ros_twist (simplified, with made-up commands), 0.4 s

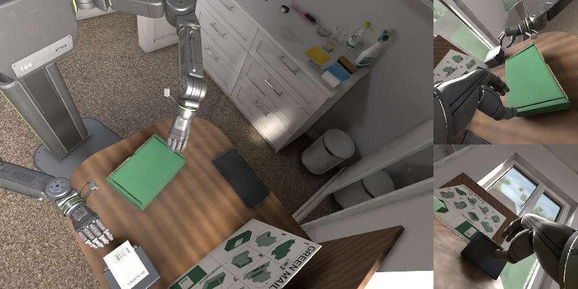R 603 -266 82, 86 -11 -49, 49 -7 87, 25, tips 13 20 105, 18 58 105, 4 58 105, -11 59 102, -23 61 92. L 567 81 142, 1 -1 -100, -33 94 -1, 35, tips 12 -16 105, 17 -63 106, 3 -63 106, -10 -64 102, -23 -66 92. Base. Camera 787 -272 888, -11 51 -86, 81 55 22

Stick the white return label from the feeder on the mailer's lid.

right_twist: {linear: {x: 0.001, y: 0.001, z: -0.003}, angular: {x: 0.00, y: 0.00, z: 0.00}}
right_gripper: {position: 0.025}
right_thumb: {thumb_x: 0.000, thumb_y: 0.000, thumb_z: 0.000}
right_index: {index_x: 0.000, index_y: 0.000, index_z: 0.000}
right_middle: {middle_x: 0.000, middle_y: 0.000, middle_z: 0.000}
right_ring: {ring_x: 0.000, ring_y: 0.000, ring_z: 0.000}
right_little: {little_x: 0.000, little_y: 0.000, little_z: 0.000}
left_twist: {linear: {x: -0.001, y: 0.000, z: 0.000}, angular: {x: 0.00, y: 0.00, z: 0.00}}
left_gripper: {position: 0.035}
left_thumb: {thumb_x: 0.000, thumb_y: 0.000, thumb_z: 0.000}
left_index: {index_x: 0.000, index_y: 0.000, index_z: 0.000}
left_middle: {middle_x: 0.000, middle_y: 0.000, middle_z: 0.000}
left_ring: {ring_x: 0.000, ring_y: 0.000, ring_z: 0.000}
left_little: {little_x: 0.000, little_y: 0.000, little_z: 0.000}
cmd_vel: {linear: {x: 0.000, y: 0.000}, angular: {z: 0.000}}
